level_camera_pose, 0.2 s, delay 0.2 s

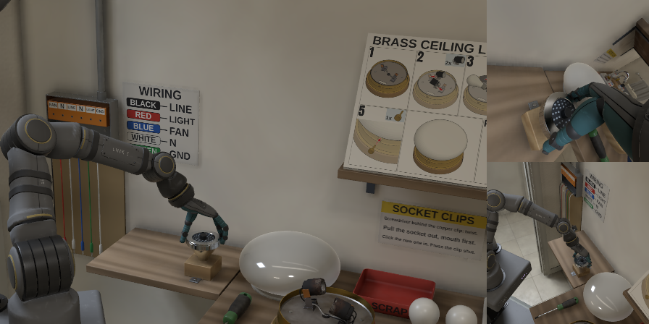R -72 709 1512, 0 100 0, 99 0 11, 81, tips 13 -10 103, 18 89 104, 3 84 105. Base. Camera 800, 1 32 95, 100 -3 0
R482677628500600500599500511081t500500500i500500500m500500500 B500500500

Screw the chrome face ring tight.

R482677628500600500575500434065t500513503i500494502m500497500
